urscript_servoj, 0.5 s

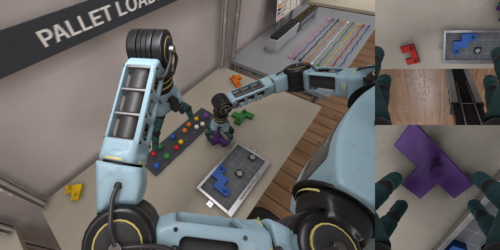R joints 62 26 -84 86 -115 82 33, 469 -81 903, 0 0 -100, -88 -48 0, 75, tips 19 -46 131, 19 45 131, -19 45 131, -19 -45 131. L joints 101 46 -70 101 -77 115 -31, 442 196 1263, 0 0 -100, 0 -100 0, 112, tips 19 66 131, 19 -66 131, -19 -66 131, -19 66 131. Torso joints 812. Base. Camera 157 377 1651, 49 -42 -76, -72 -69 -8
servoj([1.0812, 0.4519, -1.4746, 1.5078, -2.0045, 1.4257, 0.5678]) # right
rq_move(84) # right
set_thumb([0.019, -0.046, 0.131]) # right
set_index([0.019, 0.045, 0.131]) # right
set_middle([-0.019, 0.045, 0.131]) # right
set_ring([-0.019, -0.045, 0.131]) # right
servoj([1.7541, 0.8003, -1.2205, 1.7549, -1.3396, 2.0139, -0.5417]) # left
rq_move(0) # left
set_thumb([0.019, 0.066, 0.131]) # left
set_index([0.019, -0.066, 0.131]) # left
set_middle([-0.019, -0.066, 0.131]) # left
set_ring([-0.019, 0.066, 0.131]) # left
set_torso([0.812])
set_base([0.000, 0.000, 0.0000])

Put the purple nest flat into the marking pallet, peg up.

servoj([1.0492, 0.4356, -1.4945, 1.4621, -2.0324, 1.3761, 0.5543]) # right
rq_move(83) # right
set_index([0.019, 0.046, 0.131]) # right
set_middle([-0.019, 0.046, 0.131]) # right
set_ring([-0.019, -0.046, 0.131]) # right
